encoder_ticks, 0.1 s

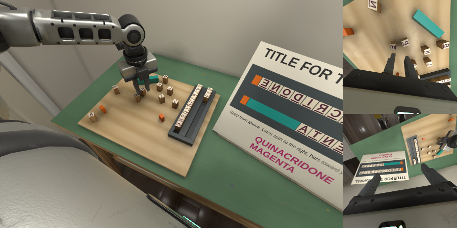R joints 142 0 -112 64 -35 98 -123, 402 28 463, 0 0 -100, 0 100 0, 110. L joints 77 70 -92 104 82 -77 -83, 408 347 81, 0 0 -100, 87 -49 0, 25. Torso joints 432. Base. Head 32 53. Camera 102 39 496, 51 31 -80, 52 -85 0
3661,2049,776,2774,1645,3164,652,110,2922,2842,998,3237,2977,1175,1100,25,432,0,0,2048,2407,2655

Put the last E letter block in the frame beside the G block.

3661,2049,776,2775,1645,3164,652,110,2908,2874,998,3236,2977,1185,1126,25,432,0,0,2048,2406,2655
